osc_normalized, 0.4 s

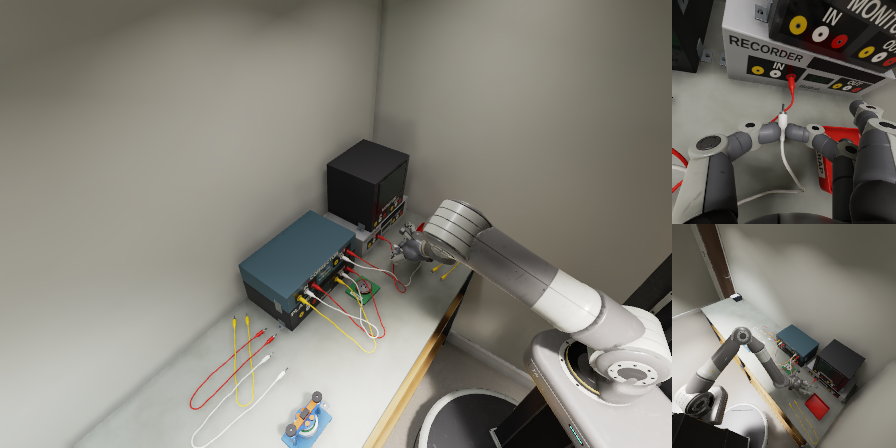R 252 -638 76, 22 -72 -65, -78 -53 33, 4, tips 0 -16 159, 30 94 176, 0 11 161, -30 94 176. Base. Camera 671 211 1017, -15 -73 -67, -98 20 -1

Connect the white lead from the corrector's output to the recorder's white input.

[0.214, -0.272, -0.159, -0.055, -0.012, -0.016, 1.00, 0.000, 0.000, 0.000, 0.000, 0.000, 0.000, 0.000, 0.000, 0.000, 0.000, 0.000, 0.000, 0.000, 0.000, 0.000]
